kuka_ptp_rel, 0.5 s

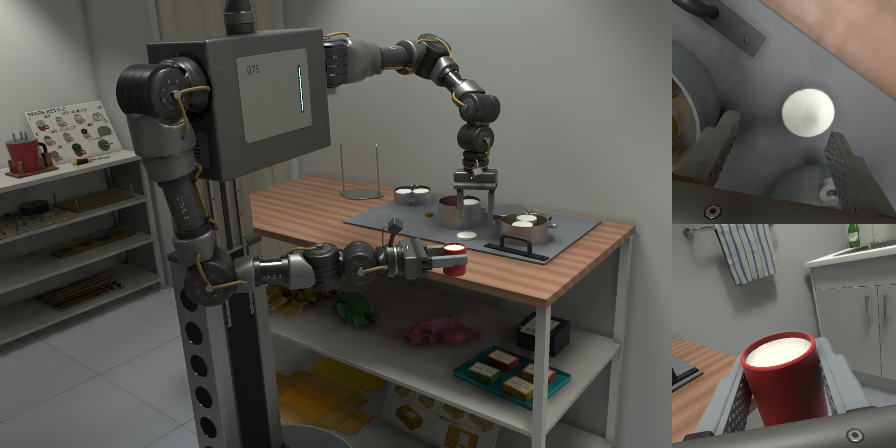R joints -1 -5 -46 91 9 -4 -4, 475 137 932, 79 61 0, 61 -79 0, 47. L joints 85 82 -119 109 -58 -11 -141, 324 548 882, 1 0 -100, -96 -27 -1, 68. Torso joints 829. Base. Camera 1043 -1015 1438, -58 75 -32, 80 59 -7

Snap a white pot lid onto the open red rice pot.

R: PTP_REL {A1 -0.08, A2 0.02, A3 -0.04, A4 0.12, A5 0.04, A6 0.00, A7 -0.08}
R: GRIP(37.8)
L: PTP_REL {A1 -3.07, A2 1.17, A3 -1.25, A4 1.57, A5 3.82, A6 -2.08, A7 0.35}
